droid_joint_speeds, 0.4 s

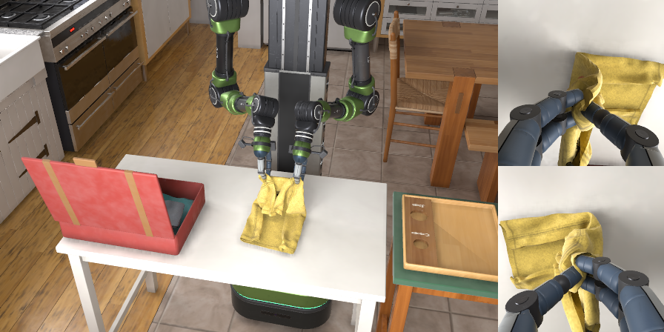R joints -41 -15 127 -23 -78 -140, 355 -28 172, 0 7 -100, -100 0 0, 0, tips 0 -7 146, 12 3 147, -12 4 147. L joints -29 -21 131 -16 -73 -151, 357 91 173, 0 -7 -100, 100 -1 1, 0, tips 0 7 145, 12 -6 147, -12 -4 146. Torso joints 713. Base. Camera 1838 304 1232, -80 -21 -56, -24 97 -1

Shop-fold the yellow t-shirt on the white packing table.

[0.00, -0.01, 0.01, 0.00, 0.00, 0.00, 1.00, 0.000, 0.000, 0.000, 0.000, 0.000, 0.000, 0.000, 0.000, 0.000, -0.01, 0.00, 0.00, -0.01, 0.00, 0.01, 1.00, 0.000, 0.000, 0.000, 0.000, 0.000, 0.000, 0.000, 0.000, 0.000, 0.000, 0.000, 0.000, 0.000]
